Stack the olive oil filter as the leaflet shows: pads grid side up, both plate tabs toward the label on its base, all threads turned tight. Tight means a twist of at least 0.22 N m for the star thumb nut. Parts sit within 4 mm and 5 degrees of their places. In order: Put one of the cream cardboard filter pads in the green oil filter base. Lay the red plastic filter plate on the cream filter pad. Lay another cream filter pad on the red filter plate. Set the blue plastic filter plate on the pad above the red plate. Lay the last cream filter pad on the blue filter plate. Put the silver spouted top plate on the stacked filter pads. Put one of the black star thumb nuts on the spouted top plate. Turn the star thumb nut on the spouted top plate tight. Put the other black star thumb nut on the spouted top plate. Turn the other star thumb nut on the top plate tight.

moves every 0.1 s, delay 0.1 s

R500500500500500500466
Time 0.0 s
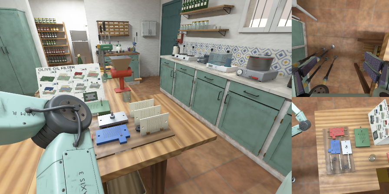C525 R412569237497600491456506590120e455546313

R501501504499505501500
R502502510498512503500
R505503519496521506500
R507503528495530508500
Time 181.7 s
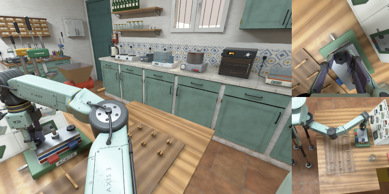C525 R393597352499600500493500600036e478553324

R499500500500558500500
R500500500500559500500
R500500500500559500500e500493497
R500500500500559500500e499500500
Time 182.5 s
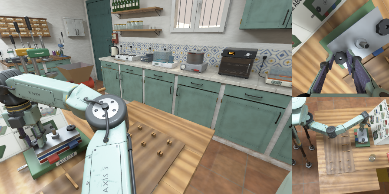C525 R394597352500600501600500498036e478550322

R500500500500558500500e499502501
R500500500500558500500
R500500500500558500500e499499499
R500500500500552500500
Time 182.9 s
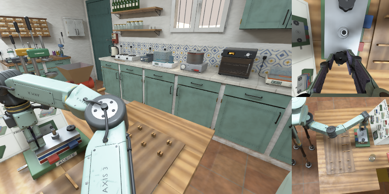C525 R394597352501600501566500425036e477549322

R500500500500541500500
R500500500500526500500
R500500500500513500500
hold
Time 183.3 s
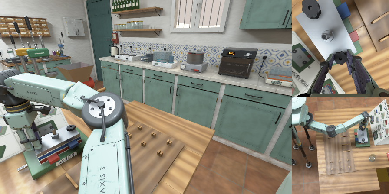C525 R394597352501600501530500405036e477548321

hold
R500500500500500500510
R500500500500500500508
hold
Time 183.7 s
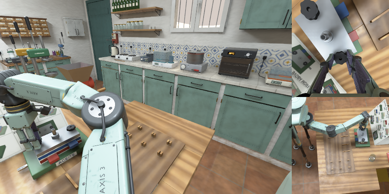C525 R394597352501600501530500405039e477547321

hold
R500500500500498500500
R500500500500489500500
R500500500500476500500
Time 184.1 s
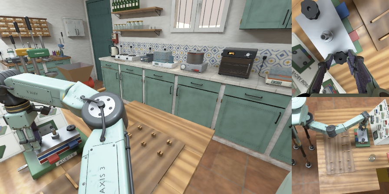C525 R394597352501600501535500406044e477548321

R500500500500460500500
R500500500500448500500
R500500500500443500500
R500500500500442500500
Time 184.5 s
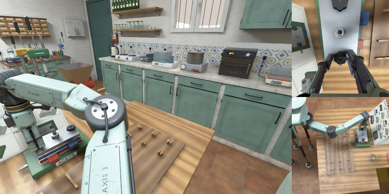C525 R394597352500600501586500448044e478551322

R499500500500442500500
R500501500500442500500
R500500500500442500500
R500500500500442500500
